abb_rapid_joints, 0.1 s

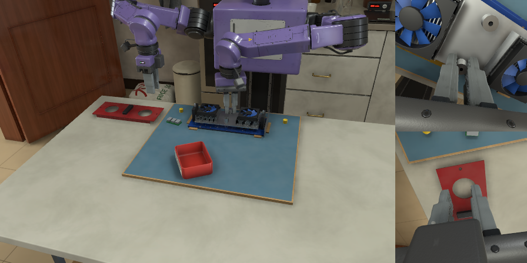R joints 135 68 56 116 -36 -111 -10, 437 -297 117, 0 -1 -100, 100 0 0, 27. L joints 106 15 80 102 -47 -98 -47, 408 -37 50, 0 0 -100, 32 -95 0, 14. Torso joints 633. Base. Camera 1385 177 610, -79 -27 -54, -29 95 -5
T_ROB_R: MoveAbsJ [134.9,67.9,56.2,116.1,-36.2,-111.4,-10.2], vmax, fine, tool0;
T_ROB_R: g_MoveTo 26.9;
T_ROB_L: MoveAbsJ [105.7,14.5,80.1,101.6,-46.5,-97.6,-47.1], vmax, fine, tool0;
T_ROB_L: g_MoveTo 13.8;
Set_torso [633.5];
Set_base [0.0,0.0,0.0];

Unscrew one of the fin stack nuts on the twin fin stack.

T_ROB_R: MoveAbsJ [134.9,67.9,56.2,116.0,-36.2,-111.4,-10.2], vmax, fine, tool0;
T_ROB_L: MoveAbsJ [113.9,12.5,72.5,101.4,-42.8,-88.9,-10.6], vmax, fine, tool0;
T_ROB_L: g_MoveTo 0.0;
